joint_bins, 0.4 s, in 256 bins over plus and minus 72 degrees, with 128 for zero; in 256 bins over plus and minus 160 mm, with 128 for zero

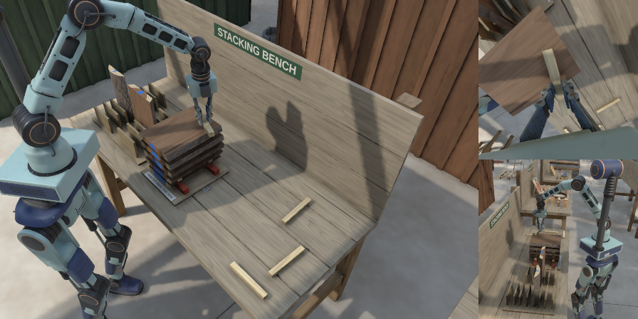R joints -50 34 -17 92 12 55 -93, 454 321 284, 1 0 -100, 85 53 1, 19. Torso joints 450. Base. Camera 750 -767 1144, -11 72 -69, 99 16 1

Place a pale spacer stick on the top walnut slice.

121 130 136 129 124 124 113 3 128 128 128 128
